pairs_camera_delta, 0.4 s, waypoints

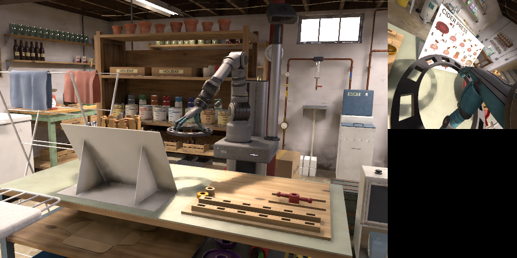R -13 15 1433, 0 99 17, -89 8 -46, 81, tips 2 -25 92, 17 108 91, 3 108 92. Base. Camera 461, 1 -99 -17

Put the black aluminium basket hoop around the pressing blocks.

position x=-127 y=-72 z=+32 rotation rx=-0.1 ry=+16.1 rz=+3.5 thumb thumb_x=+13 thumb_y=-26 thumb_z=-30 index index_x=+5 index_y=+13 index_z=-11 middle middle_x=-2 middle_y=+25 middle_z=-21 | base forward=+0 left=+0 turn_left=+0.0
